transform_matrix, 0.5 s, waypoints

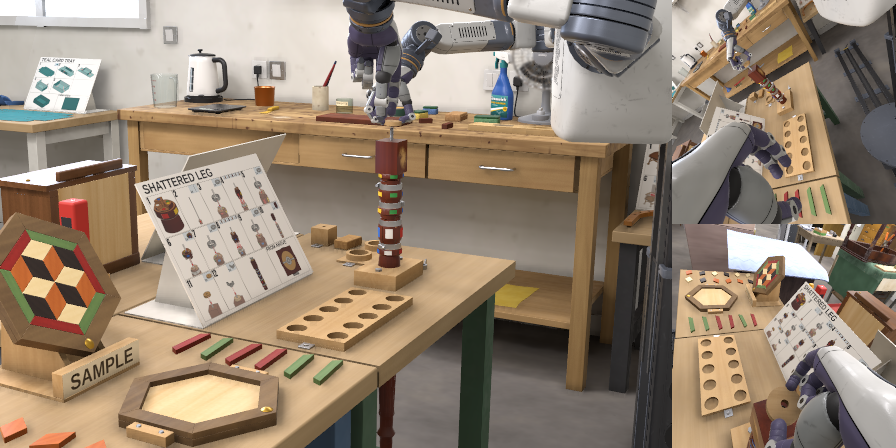R 441 -317 326, -18 32 -93, 87 49 0, 20, tips 17 22 107, 17 70 108, 6 44 67, -10 42 60, -22 40 54. L 400 330 435, 0 0 -100, 3 100 0, 31, tips 13 -24 124, 21 -74 125, 4 -67 125, -10 -42 57, -22 -41 51. Base. Camera 282 1686 587, 13 -96 -23, -99 -14 0
right matrix: -0.458 0.869 -0.185 0.441 0.808 0.494 0.321 -0.317 0.371 -0.002 -0.929 0.326; gripper: 0.020; thumb: 0.017 0.022 0.107; index: 0.017 0.070 0.108; middle: 0.006 0.044 0.067; ring: -0.010 0.042 0.060; little: -0.022 0.040 0.054
left matrix: -1.000 0.027 0.001 0.400 0.027 1.000 0.001 0.330 -0.001 0.001 -1.000 0.435; gripper: 0.031; thumb: 0.013 -0.024 0.124; index: 0.021 -0.074 0.125; middle: 0.004 -0.067 0.125; ring: -0.010 -0.042 0.057; little: -0.022 -0.041 0.051
base: 0.000 0.000 0.000

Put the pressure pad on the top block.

right matrix: -0.455 0.869 -0.195 0.443 0.805 0.495 0.329 -0.317 0.382 -0.007 -0.924 0.320; gripper: 0.016; thumb: 0.016 0.024 0.106; index: 0.017 0.066 0.107; little: -0.021 0.041 0.054
left ring: -0.010 -0.043 0.057; little: -0.021 -0.041 0.052
